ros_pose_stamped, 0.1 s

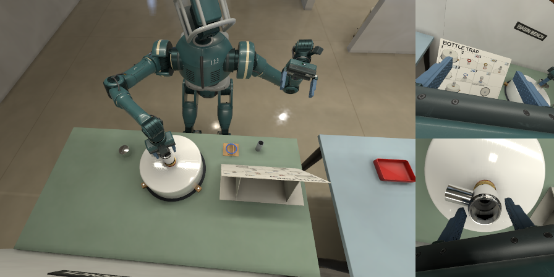R 539 -139 962, 1 0 -100, -47 88 0, 70. L 324 402 1159, 95 -19 -24, -16 -97 16, 110. Base. Camera 881 102 1736, -48 -6 -87, -7 100 -3
right_pose: {position: {x: 0.5393, y: -0.1390, z: 0.9620}, orientation: {x: -0.240, y: 0.971, z: 0.000, w: 0.005}}
right_gripper: {position: 0.0704}
left_pose: {position: {x: 0.3236, y: 0.4020, z: 1.1593}, orientation: {x: 0.786, y: -0.012, z: 0.607, w: 0.112}}
left_gripper: {position: 0.1100}
base: {forward: 0.0000, left: 0.0000, turn_left: 0.000}

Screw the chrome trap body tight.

right_pose: {position: {x: 0.5395, y: -0.1387, z: 0.9626}, orientation: {x: -0.242, y: 0.970, z: 0.001, w: 0.005}}
base: {forward: 0.0002, left: -0.0002, turn_left: 0.000}
